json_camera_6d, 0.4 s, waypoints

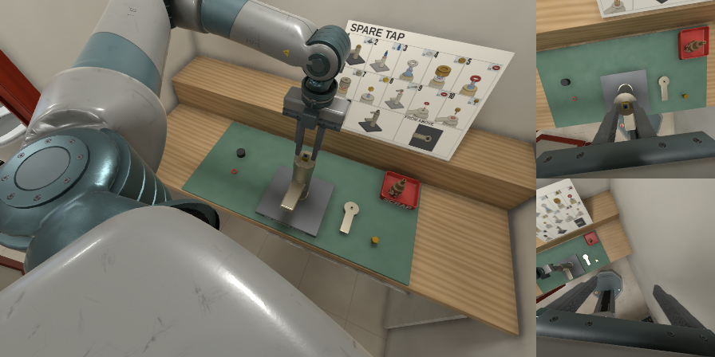R 416 -111 3, 13 61 78, 54 62 -57, 128. L 100 -69 637, 0 56 83, 91 34 -24, 32. Base. Head 44 56. Camera 717, 0 -56 -83
{"right": {"position": [0.416, -0.111, 0.003], "rotation": [0.834, -0.491, 0.250, 0.537, 0.621, -0.571], "gripper": 0.128}, "left": {"position": [0.100, -0.069, 0.637], "rotation": [0.418, -0.753, 0.509, 0.909, 0.343, -0.238], "gripper": 0.032}, "base": [0.000, 0.000, 0.000], "head": [0.771, 0.972]}

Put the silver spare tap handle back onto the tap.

{"right": {"position": [0.416, -0.110, 0.003], "rotation": [0.834, -0.490, 0.252, 0.537, 0.621, -0.571], "gripper": 0.128}, "left": {"position": [0.168, -0.061, 0.607], "rotation": [0.417, -0.747, 0.517, 0.909, 0.348, -0.230], "gripper": 0.061}, "base": [0.000, 0.000, -0.001], "head": [0.769, 0.971]}
